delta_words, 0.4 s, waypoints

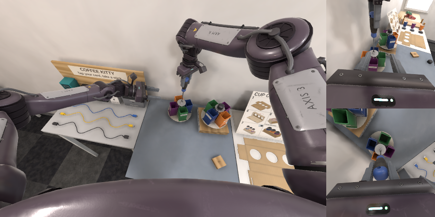R 124 479 513, 0 100 0, -78 0 -62, 33. L -30 505 456, 93 34 14, 15 -1 -99, 52. Base. Camera 791, 0 82 58, 100 0 0

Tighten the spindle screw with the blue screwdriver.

R right 1 away 1 ccw 53 close 33 L away 1 tipaway 0 B500500500
